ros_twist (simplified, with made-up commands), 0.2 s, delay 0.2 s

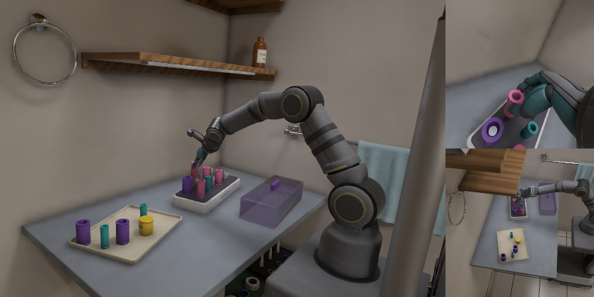R 652 -92 145, 42 22 -88, 46 -89 0, 23, tips 13 21 104, 18 56 105, 4 56 105. Base. Camera -79 692 466, 60 -77 -23, -78 -62 6

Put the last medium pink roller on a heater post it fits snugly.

twist: {linear: {x: -0.001, y: 0.003, z: -0.065}, angular: {x: 0.00, y: 0.00, z: 0.00}}
gripper: {position: 0.008}
thumb: {thumb_x: -0.002, thumb_y: -0.010, thumb_z: 0.006}
index: {index_x: 0.002, index_y: 0.009, index_z: 0.004}
middle: {middle_x: 0.000, middle_y: 0.000, middle_z: 0.000}
cmd_vel: {linear: {x: 0.000, y: 0.000}, angular: {z: 0.00}}
